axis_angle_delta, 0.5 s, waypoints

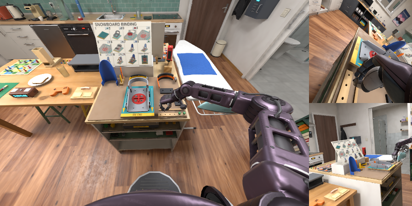R 497 -61 70, 0 0 -100, 24 97 0, 4, tips 13 29 104, 20 47 105, 6 45 106, -8 34 52, -18 33 47. Base. Head 0 50. Camera 128 -2 572, 64 0 -77, 0 -100 0

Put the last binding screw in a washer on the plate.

position: 7.9 13.1 4.2; rotation: 0.00 0.02 -1.00 7.0; gripper: 0.0; thumb: 0.0 0.4 -0.1; index: -0.1 -0.3 -0.1; middle: 0.0 -0.1 -0.1; ring: 0.0 0.0 0.0; little: 0.0 0.0 0.0
base: 0.0 0.0 0.0
